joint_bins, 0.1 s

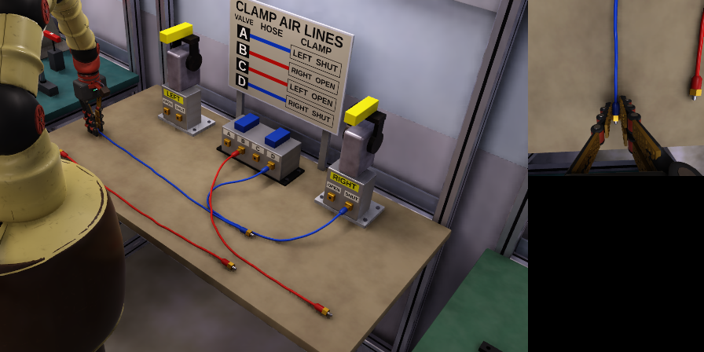R joints -43 53 30 58 0 38 -46, 540 486 880, 0 1 -100, -100 2 0, 14. Torso joints 409. Base. Camera -374 -882 1901, 64 47 -60, 63 -78 5

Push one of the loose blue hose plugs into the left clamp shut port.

129 125 128 130 129 128 129 0 128 128 128 128
